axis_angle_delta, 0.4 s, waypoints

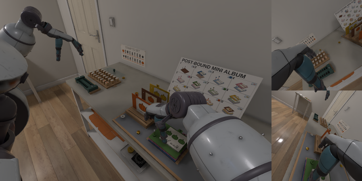R 602 -105 871, 1 4 -100, 21 98 4, 84, tips 21 -14 151, 22 128 153, 9 54 93. L 490 527 1083, 0 0 -100, -100 0 0, 119, tips 21 14 152, 30 -130 154, 6 -130 154. Base. Camera 279 -374 1353, 53 65 -55, 76 -65 -3

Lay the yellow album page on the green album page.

right position: 1.1 0.8 4.6; rotation: 0.43 0.34 -0.84 5.1; gripper: 6.1; thumb: 0.0 1.9 0.2; index: 0.0 -1.2 0.1; middle: 0.0 0.1 0.0
left position: 0.0 0.0 0.0
base: 0.0 0.0 0.0
